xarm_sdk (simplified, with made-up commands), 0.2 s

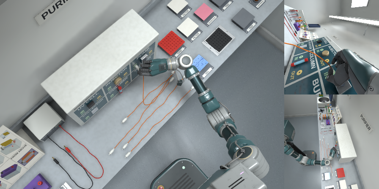R 667 -159 198, 71 53 -47, -10 73 67, 7, tips 17 31 106, 18 62 108, 6 43 74, -10 40 65, -22 39 59. Base. Camera 292 161 1483, 20 -19 -96, -66 -76 1
arm.set_servo_cartesian([667.0, -159.1, 197.8, 124.8, 35.0, 148.2])
arm.set_gripper_position(61)
arm.move_thumb(17.3, 30.9, 106.4)
arm.move_index(18.0, 62.5, 108.2)
arm.move_middle(6.1, 43.0, 73.8)
arm.move_ring(-9.9, 39.8, 65.3)
arm.move_little(-21.6, 39.0, 59.4)
base.move(0.0, 0.0, 0.0)

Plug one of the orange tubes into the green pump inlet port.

arm.set_servo_cartesian([666.7, -158.8, 193.3, 124.8, 35.0, 148.2])
arm.set_gripper_position(9)
arm.move_thumb(17.7, 34.6, 106.2)
arm.move_index(18.0, 57.4, 108.2)
arm.move_middle(5.7, 43.3, 73.3)
arm.move_ring(-9.9, 39.9, 65.4)
arm.move_little(-21.3, 38.7, 59.9)
base.move(0.2, 0.0, 0.0)
